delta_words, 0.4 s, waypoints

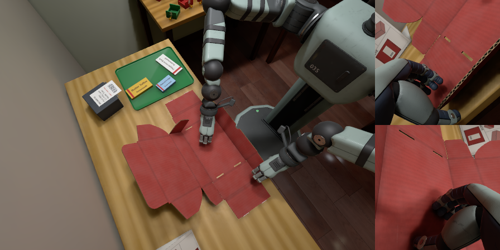R 67 744 272, 1 100 -1, -16 0 -99, 46, tips 12 8 105, 18 68 105, 3 67 105, -10 69 102. L 254 716 124, 0 100 -1, 85 0 52, 45, tips 12 -11 104, 17 -68 105, 4 -68 105, -11 -69 102. Base. Camera 759, -2 92 39, 100 3 0

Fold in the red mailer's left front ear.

R down 12 away 3 tipaway 0 close 3t501507500i500501500m500503501r500500500 L left 53 up 18 near 17 tipaway 0 open 1t500500500i500500500m500500500r500500500 B500500500
